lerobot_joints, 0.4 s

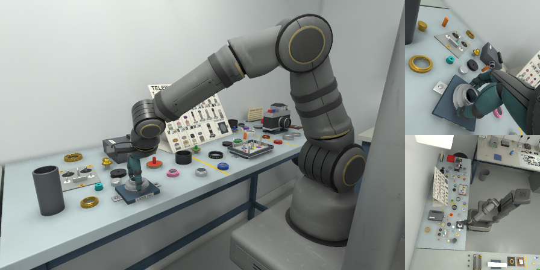R joints -73 21 -27 105 -34 42 85, 417 295 33, 0 1 -100, 98 -21 -1, 51, tips 14 8 105, 20 71 105, 6 72 105. Torso joints 462. Base. Camera -101 502 314, 74 -62 -27, -64 -77 2
{"j1.pos": -73.5, "j2.pos": 21.0, "j3.pos": -27.1, "j4.pos": 105.4, "j5.pos": -34.0, "j6.pos": 41.7, "j7.pos": 84.7, "grip.pos": 63, "thumb_x.pos": 14.2, "thumb_y.pos": 8.1, "thumb_z.pos": 104.9, "index_x.pos": 20.2, "index_y.pos": 71.0, "index_z.pos": 105.4, "middle_x.pos": 6.0, "middle_y.pos": 72.2, "middle_z.pos": 105.3, "t1.pos": 462.1, "forward.pos": 0.0, "left.pos": 0.0, "turn_left.pos": 0.0}

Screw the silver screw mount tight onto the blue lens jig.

{"j1.pos": -71.1, "j2.pos": 42.8, "j3.pos": -30.3, "j4.pos": 74.0, "j5.pos": -13.9, "j6.pos": 82.2, "j7.pos": 115.4, "grip.pos": 45, "thumb_x.pos": 17.0, "thumb_y.pos": 35.3, "thumb_z.pos": 99.8, "index_x.pos": 18.8, "index_y.pos": 57.4, "index_z.pos": 103.7, "middle_x.pos": 4.9, "middle_y.pos": 55.8, "middle_z.pos": 101.6, "t1.pos": 462.4, "forward.pos": -0.1, "left.pos": 0.1, "turn_left.pos": 0.0}
